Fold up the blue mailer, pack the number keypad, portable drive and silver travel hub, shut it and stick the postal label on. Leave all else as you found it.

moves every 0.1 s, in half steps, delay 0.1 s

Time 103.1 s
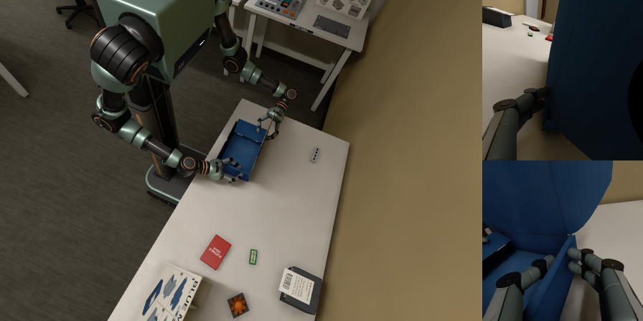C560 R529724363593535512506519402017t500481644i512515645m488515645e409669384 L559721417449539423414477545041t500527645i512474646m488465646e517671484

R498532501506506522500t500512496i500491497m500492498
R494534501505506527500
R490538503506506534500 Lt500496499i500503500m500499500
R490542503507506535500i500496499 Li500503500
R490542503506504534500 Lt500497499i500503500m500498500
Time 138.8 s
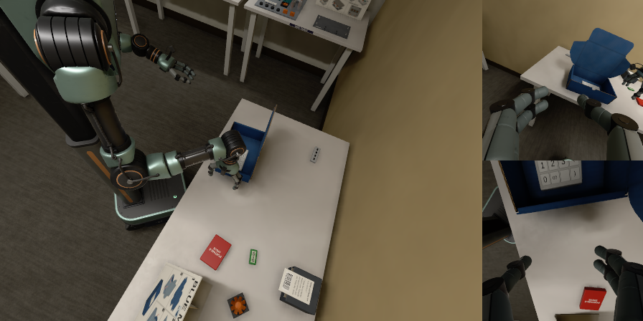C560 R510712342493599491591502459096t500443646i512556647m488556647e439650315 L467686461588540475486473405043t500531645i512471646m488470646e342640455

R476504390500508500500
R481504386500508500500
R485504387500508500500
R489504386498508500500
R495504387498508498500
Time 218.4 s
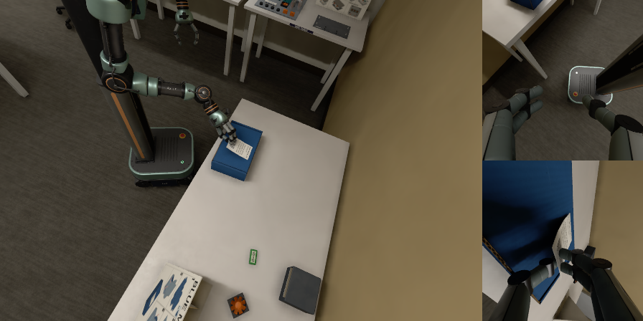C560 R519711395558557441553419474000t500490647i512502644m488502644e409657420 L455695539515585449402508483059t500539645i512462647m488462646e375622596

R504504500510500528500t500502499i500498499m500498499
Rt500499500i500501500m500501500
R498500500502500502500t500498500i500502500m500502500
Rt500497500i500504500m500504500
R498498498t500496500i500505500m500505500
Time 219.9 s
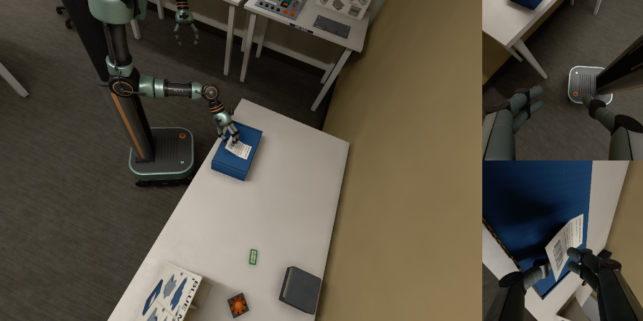C560 R519713395546571446567433469015t500483645i512515647m488514646e414658417 L455695539515585449402508483059t500539645i512462647m488462646e375622596

R504500494512520516500
R506502492522534532500
R510502490529538540500t500501501
R510504490531532542500t500498501i500503500m500503500
R508502490533514540500t500497501
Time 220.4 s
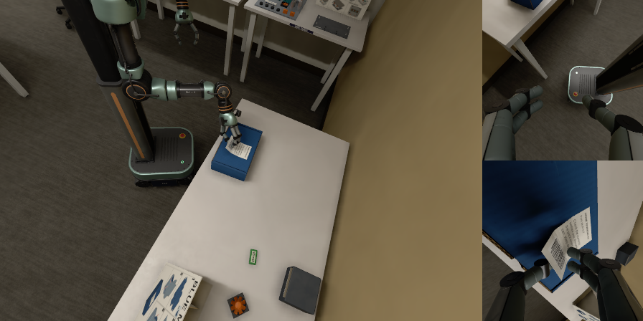C560 R519713394520584450569452447014t500484645i512515647m488515646e429659413 L455695539516585449402508483059t500539645i512462647m488462646e375622596

R508502490537496537500t500495500i500504500m500504500
R508502490538488535500t500495500i500503500m500503500
R508504490536488533500t500495500i500503500m500504500
R508508490537492537500t500497500i500503500
R508510492537494539500m500503500
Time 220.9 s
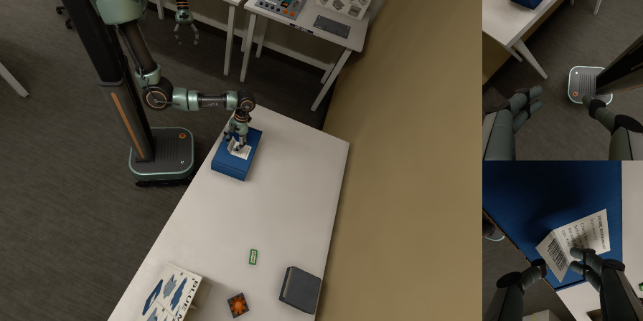C560 R521715392484597482579501439025t500477646i512520647m488520646e454652399 L455695539515585449402508483059t500539645i512462647m488462646e375622596

R504506498524496528500t500498500i500505500m500504500
R496504504508496508500i500506501m500503500
R490504506500496498500t500496499i500511501m500504500
R488504504498494494500t500498500i500510502m500502500
R488506504498494494500t500495500i500514502m500505500
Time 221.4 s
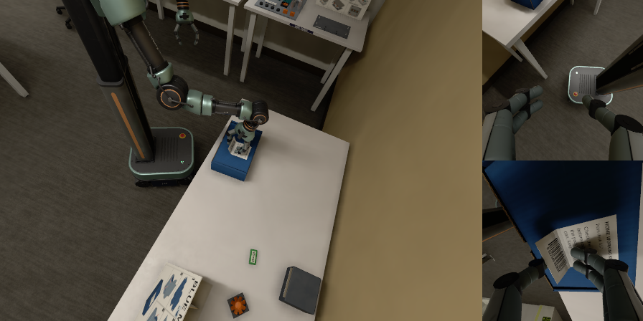C560 R522715392470595494580521444032t500474645i512522645m488525646e460649398 L455695539515585449402508483059t500539645i512462647m488462646e375622596

R490506502496496494500t500497500i500513502m500503500
R492506502496496496500t500495500i500516502m500505500
R492508502498496496500t500498500i500514502m500503500
R492508502498494496500t500495500i500518502m500505500
R492508500498494494500t500498500m500503500
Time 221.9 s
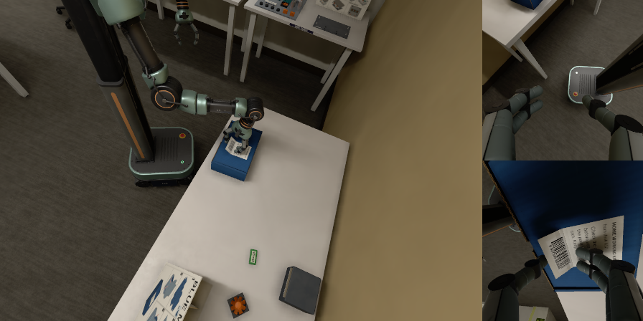C560 R520715393475596491583517446043t500469646i512528645m488529647e456651398 L455695539515585449402508483059t500539645i512462647m488462646e375622596

R492508500498496494500t500495500i500521502m500505500
R492508500496496496500t500498500i500519502m500503500
R496500498496498494500t500496500i500521501m500504500
R500492496500498490500i500519501
R508490486506494484500t500497500i500515500m500503500
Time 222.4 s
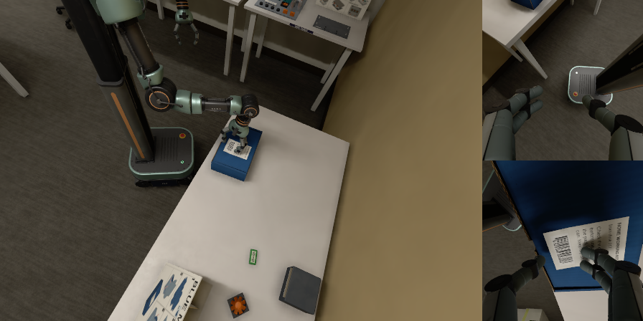C560 R519715393482598488586510450059t500464646i512544647m488535646e450652397 L455695539515585449402508483059t500539645i512462647m488462646e375622596

R514490478512488482500t500497500i500498500m500503500
R520498472516482480500i500489500
R522508470518480480500i500487500
R516518478514484486500
R506522492
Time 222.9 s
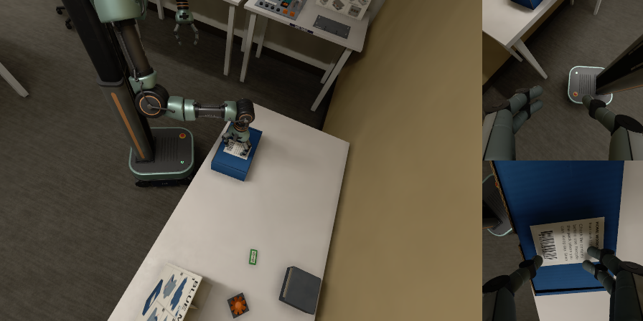C560 R524715387499600499593501463062t500461646i512541647m488538646e446649386 L455695539515585449402508483059t500539645i512462647m488462646e375622596

R500508500
R498492506
R508488528
R521492554
R517506550
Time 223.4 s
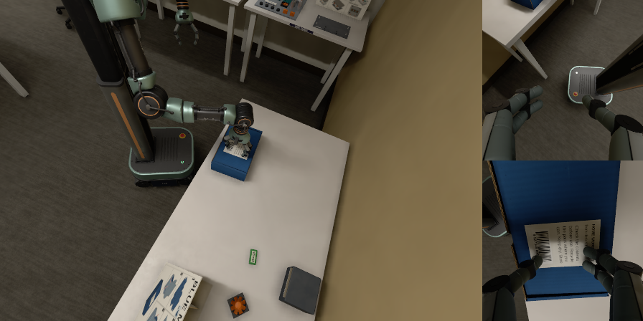C560 R526715390500600500593500464061t500461646i512539647m488538646e448651390 L455695539515585449402508483059t500539645i512462647m488462646e375622596

R506516524
R500514506
R496508500
R496504500
R496498500m500501501
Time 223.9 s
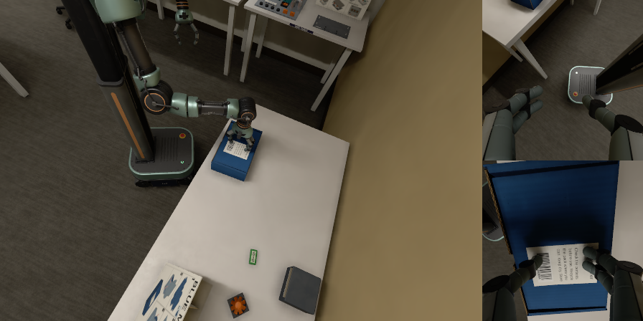C560 R528717395501600500593499464060t500461646i512538646m488538646e449651394 L455695539516585449402508483059t500539645i512462647m488462646e375622596

R486470504
R474432508
R466408508
R462404511
R464406512
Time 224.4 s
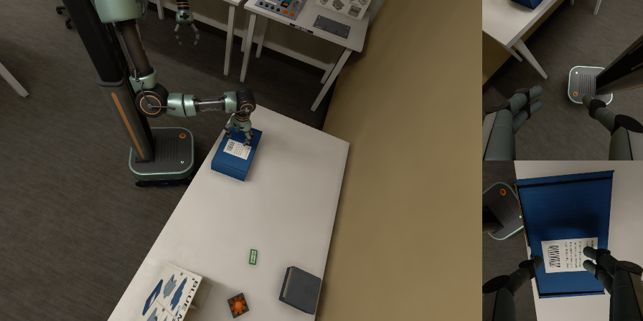C560 R523702397500600500593500464061t500461646i512539647m488539647e444650386 L455695539515585449402508483059t500539645i512462647m488462646e375622596

R468412510
R480440506
R490476502
hold
hold
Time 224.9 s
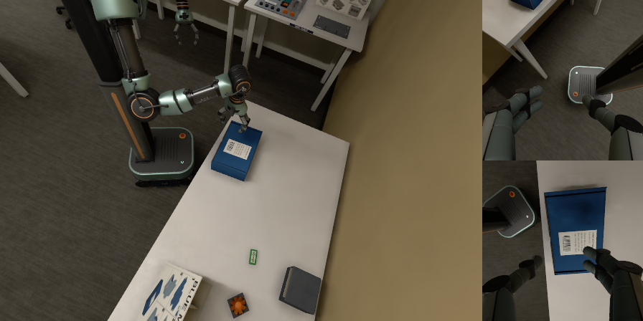C560 R517687399500600500593500464061t500461646i512539647m488539647e442647381 L455695539515585449402508483059t500539645i512462647m488462646e375622596

R512534490498500494500
R522568480496498488500
R526580474496496486500
R526578474496496486500
R524576476494498486500
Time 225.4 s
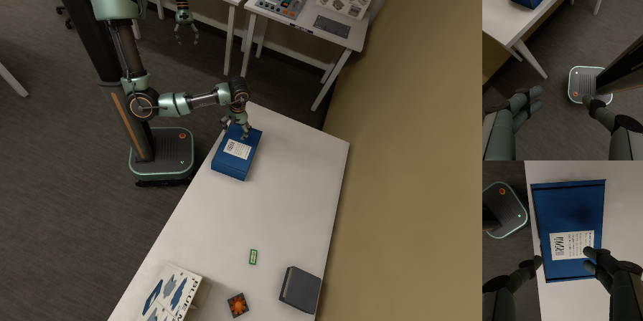C560 R523700395507600498594492466061t500461646i512539647m488539647e440649384 L455695539515585449402508483059t500539645i512462647m488462646e375622596

R520570480494498488500
R512550488
R502530496500500496500
R498520498
R496518500
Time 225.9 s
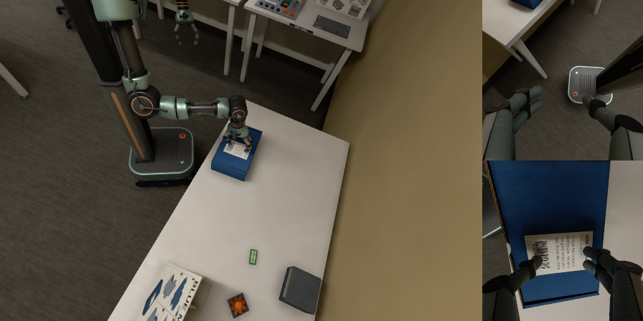C560 R526715391514599495593485467061t500461646i512539647m488539647e439651388 L455695539515585449402508483059t500539645i512462647m488462646e375622596

R498510500
R498510500
hold
hold
R500504500t500498501
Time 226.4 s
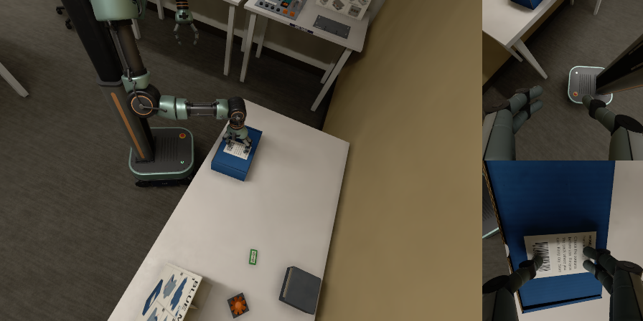C560 R526716392514599495593486467060t500461645i512539647m488539647e440651388 L455695539516585449402508483059t500539645i512462647m488462646e375622596

R500500500
R500496500
R496488500
R484456504
R472422508
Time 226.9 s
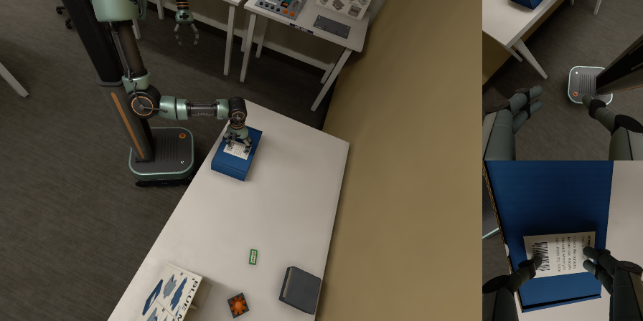C560 R526714392514599495593485467062t500460646i512539647m488539647e438651386 L456695539515585449402508483059t500539645i512462647m488462646e375622596

R464408510t500501500
R464406510
R466408510
R470414510
R480446506
